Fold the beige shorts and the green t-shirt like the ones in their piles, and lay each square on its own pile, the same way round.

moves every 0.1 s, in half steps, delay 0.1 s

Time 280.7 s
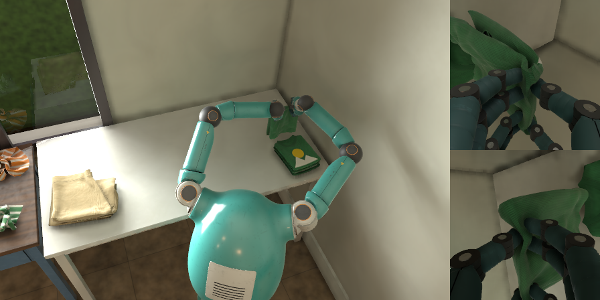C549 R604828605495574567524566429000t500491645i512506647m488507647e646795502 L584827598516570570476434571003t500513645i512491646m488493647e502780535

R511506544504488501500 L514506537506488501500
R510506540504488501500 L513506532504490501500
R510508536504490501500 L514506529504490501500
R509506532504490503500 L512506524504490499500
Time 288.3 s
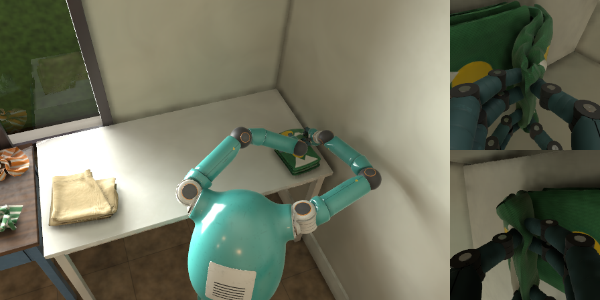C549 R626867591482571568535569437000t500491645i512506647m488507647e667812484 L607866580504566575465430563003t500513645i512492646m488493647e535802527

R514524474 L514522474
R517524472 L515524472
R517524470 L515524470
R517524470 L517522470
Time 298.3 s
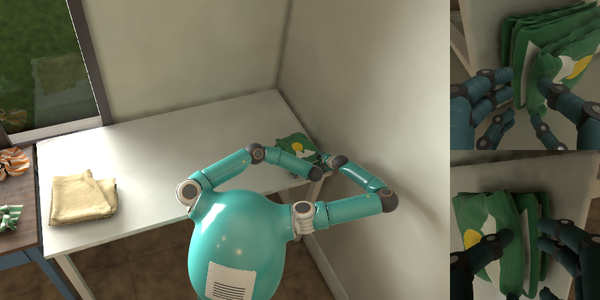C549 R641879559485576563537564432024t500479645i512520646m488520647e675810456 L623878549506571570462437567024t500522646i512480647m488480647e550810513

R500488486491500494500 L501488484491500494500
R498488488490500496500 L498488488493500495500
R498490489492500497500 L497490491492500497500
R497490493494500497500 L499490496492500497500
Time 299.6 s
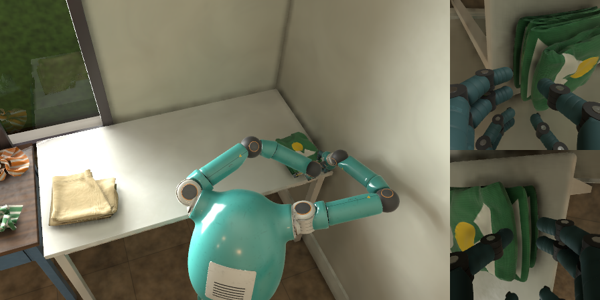C549 R641875554490583554541553426026t500478645i512521646m488521647e675808455 L622873544511578562459447574028t500523646i512478647m488478647e545804517

R499484492t500475500i500525500m500525500 L490480484496498501500t500524500i500475500m500475500
R498480489496498499500t500473500i500527500m500527500 L487476480t500526500i500473500m500473500
R496476487t500474500i500527500m500528500 L480470474496498499500t500525500i500473500m500473500
R494472485496500499500t500473499i500528499m500528499 L475466468494498501500t500527499i500472499m500472499
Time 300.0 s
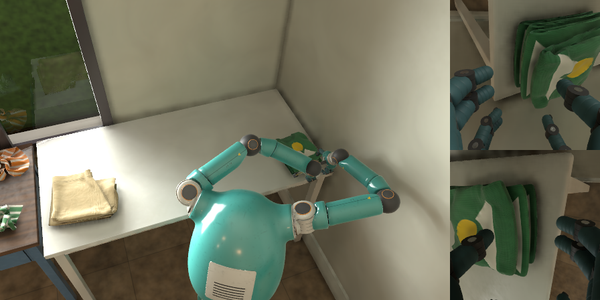C549 R641872552490584553541552425075t500453646i512545647m488545648e675807454 L620870540510579560458448575075t500547646i512454647m488454647e544801517

R491468480494500499500t500481499i500516500m500516499 L467462464492498501500t500518500i500481499m500481499
R487464478494498499500i500511500m500511499 L462462459492498501500t500509500i500489499m500489499
R483464477492498499500t500496500i500504500 L456464459489496502500t500506499
R481464479492498499500t500498500 L450466456487494504500t500503499
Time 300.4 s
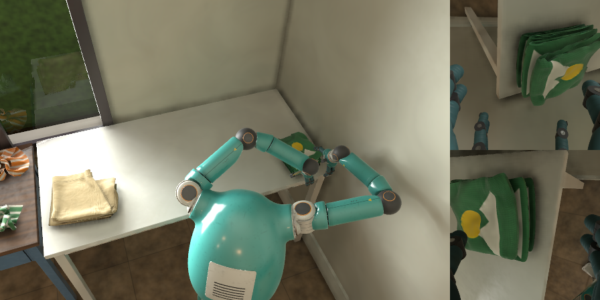C549 R639865548490586550542549424126t500427645i512571647m488571647e675805451 L614862533509582556458452577126t500573646i512427647m488427646e539793519

R479466480490498498500 L446470459487494506500
R475468480490498498500 L445474461489496506500e468466507
R473474481490498498500 L447478465489496504500
R474476484492500499500 L450482470489496504500
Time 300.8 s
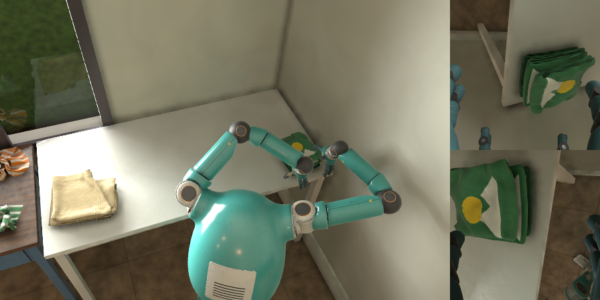C549 R634858544491589544544543421126t500425645i512573647m488574647e674804451 L602856523505587549456458579126t500575645i512426647m488426646e532786521

R478482488494500501500 L457488475491496505500
R481486491496498501500 L465490480493496503500
R483490491496498499500 L472494485495498503500
R485492494496500499500e497490508 L478496488
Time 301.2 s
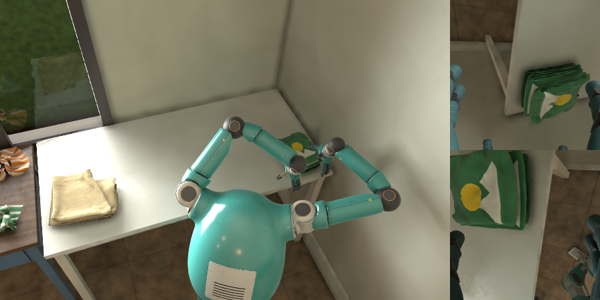C549 R630853541491591540545539420126t500425645i512573647m488574647e674803453 L593853517502590544455462581126t500575645i512426647m488426646e526782523

L487498494498498502500
R498496500 L494498497
hold
R500500500
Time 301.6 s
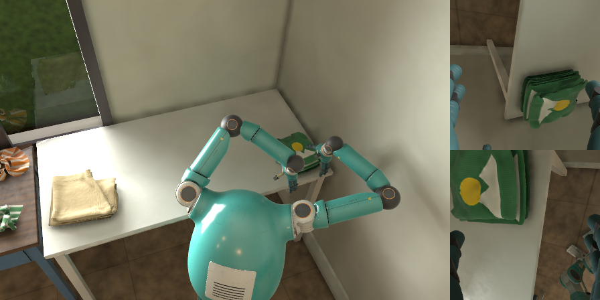C549 R628852540491592538545538419126t500425645i512573647m488574647e673802454 L589852516500591542455463581126t500575645i512426647m488426646e524781524

hold
hold
hold
hold
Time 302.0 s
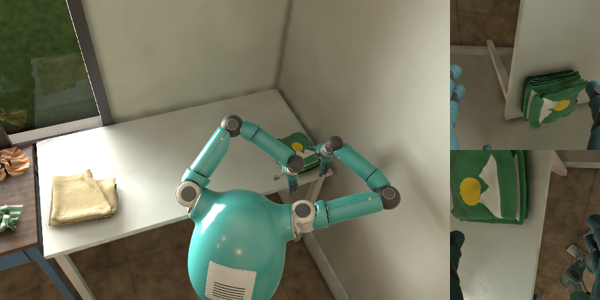C549 R628852540491592538545538419126t500425645i512573647m488574647e673802454 L589852516500591542455462581126t500575645i512426647m488426646e525781524

hold
hold
hold
hold
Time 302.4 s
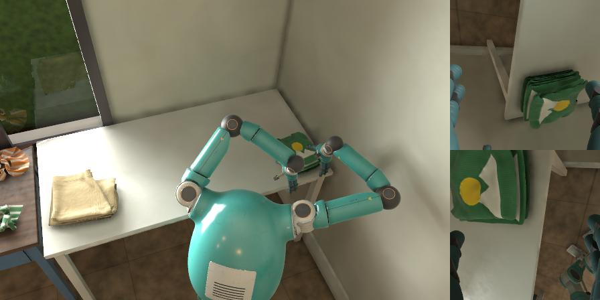C549 R628852540491592538545538419126t500425645i512573647m488574647e673802454 L589852516500591542455462581126t500575645i512426647m488426646e525781524

done
